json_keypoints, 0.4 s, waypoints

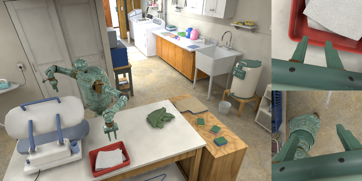R 360 -260 246, 0 -1 -100, -1 -100 1, 80. L 312 715 131, 10 21 -97, 92 -39 2, 36. Base. Camera 810 1625 1162, -56 -65 -51, -72 69 -8
{"right": {"points": [359.9, -259.3, 366.1, 360.2, -209.7, 245.8, 359.5, -310.1, 246.3]}, "left": {"points": [299.1, 689.8, 247.9, 337.5, 703.7, 131.6, 285.9, 725.5, 130.7]}, "base": [0.0, 0.0, 0.000]}

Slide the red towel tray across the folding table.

{"right": {"points": [359.5, -259.2, 366.2, 359.8, -209.6, 246.0, 359.1, -310.0, 246.5]}, "left": {"points": [223.2, 686.5, 197.5, 273.3, 729.8, 93.6, 221.6, 751.2, 92.6]}, "base": [0.1, 0.0, 0.000]}
